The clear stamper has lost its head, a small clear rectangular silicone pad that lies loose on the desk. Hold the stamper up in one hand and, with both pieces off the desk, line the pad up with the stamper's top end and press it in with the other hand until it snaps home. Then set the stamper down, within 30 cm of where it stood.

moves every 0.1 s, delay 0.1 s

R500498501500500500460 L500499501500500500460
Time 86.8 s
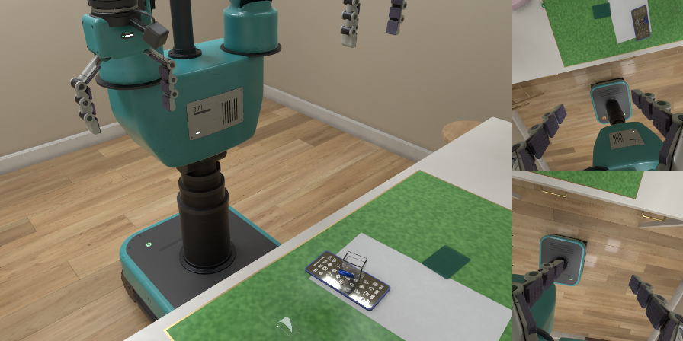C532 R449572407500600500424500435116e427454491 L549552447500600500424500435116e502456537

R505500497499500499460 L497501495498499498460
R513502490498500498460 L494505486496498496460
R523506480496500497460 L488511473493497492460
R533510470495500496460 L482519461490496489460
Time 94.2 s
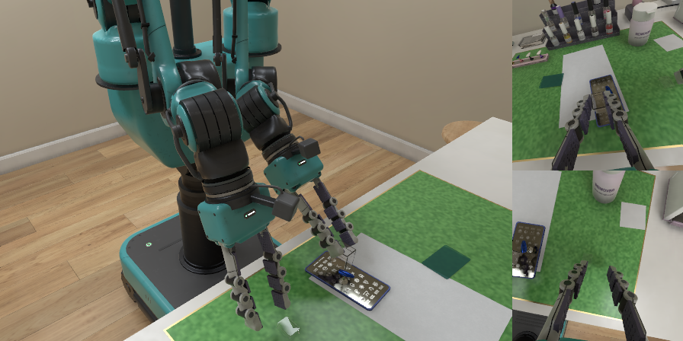C532 R501614352526592471427500432040e454486433 L530615385551564443426500433024e495498476

R513498511 L497502506500513500500
R509498508 L499501504500509500500
R505498505
hold
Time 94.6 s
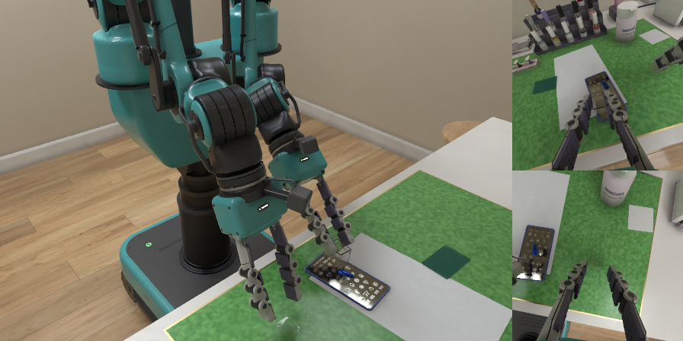C532 R505614355527592471427500432040e456485435 L530616387543564436417500444024e498496477

hold
hold
L500499501500500500510
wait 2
L500498501
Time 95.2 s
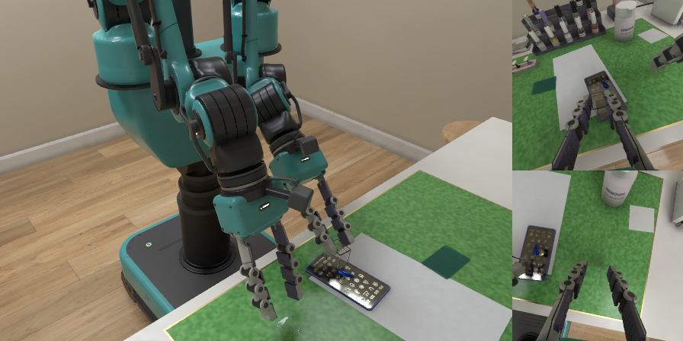C532 R505614355527592471427500432040e456485435 L530616387542564436416500445026e499497477

R500499501
R501503500 L500501501
R503508499 L500505501
R504512497 L500509502
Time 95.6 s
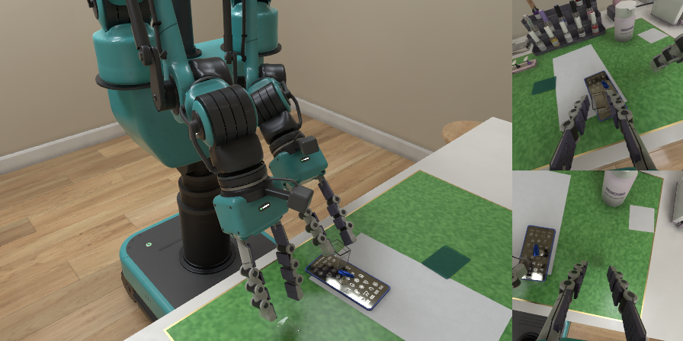C532 R505614355527592471427500432040e457485434 L530616387542564436416500445034e499497477

R505514496500501500500 L500510502
R505514496 L500509502
R505512497 L500508502
R504509498500501500500 L500506501
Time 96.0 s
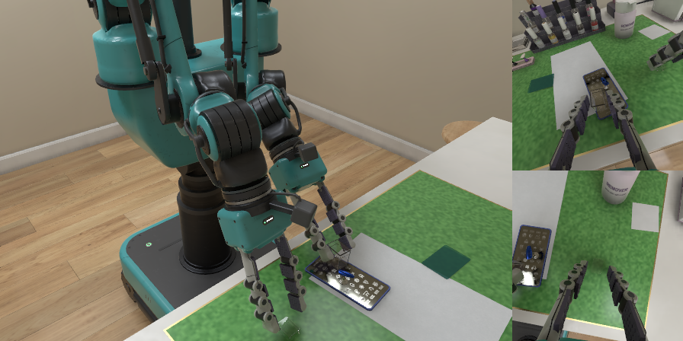C532 R506619353527592471426500432040e458489432 L529620387542564436416500445034e499499475

R502505499 L500504501500500501500
R501502500
hold
hold
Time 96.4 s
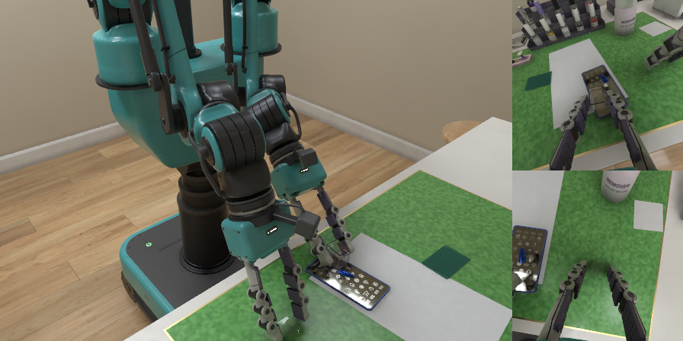C532 R507622352527592471426500433040e459492430 L529622387542564436416500445034e499501475

hold
R500498501500500501460 L500498501500500500466
hold
hold
hold
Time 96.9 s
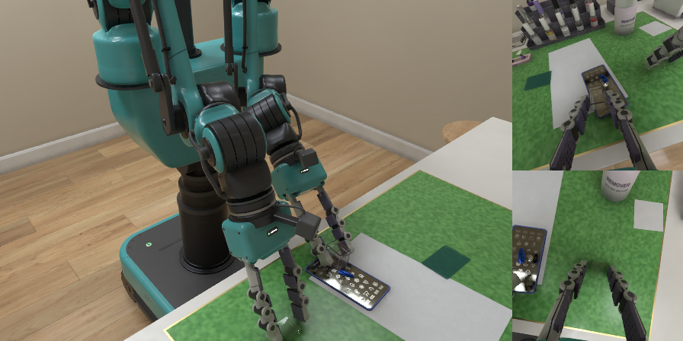C532 R507622352526592471426500433040e460492430 L529622387542565436416500445028e499501475

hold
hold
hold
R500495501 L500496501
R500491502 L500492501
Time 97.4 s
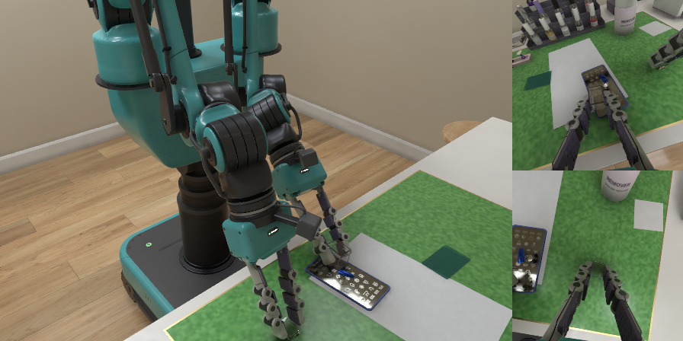C532 R507622352526592471426500433022e460492430 L529622387542565436416500445023e499501475

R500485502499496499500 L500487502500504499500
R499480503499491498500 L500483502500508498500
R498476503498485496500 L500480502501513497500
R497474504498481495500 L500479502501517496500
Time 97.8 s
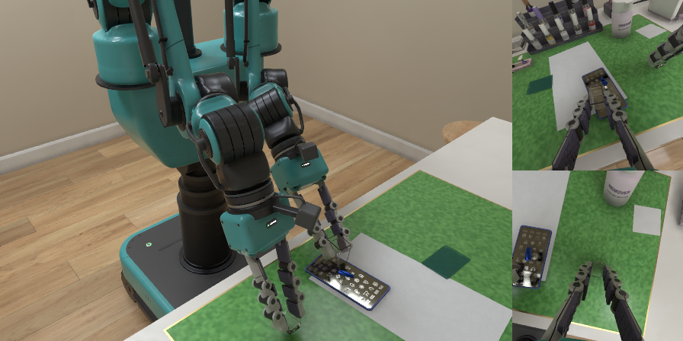C532 R507618353528592472429500429022e458490432 L529618387540564434414501449024e500499476

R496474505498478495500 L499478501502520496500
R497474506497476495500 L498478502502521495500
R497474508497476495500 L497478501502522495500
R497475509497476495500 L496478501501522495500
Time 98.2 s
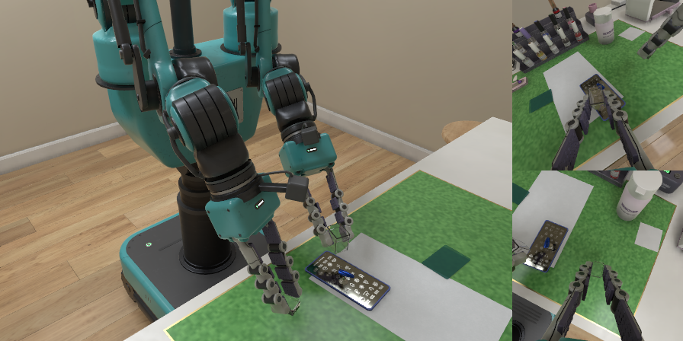C532 R506610354539589478448502414022e453485433 L529612387528565429405507469025e503493480

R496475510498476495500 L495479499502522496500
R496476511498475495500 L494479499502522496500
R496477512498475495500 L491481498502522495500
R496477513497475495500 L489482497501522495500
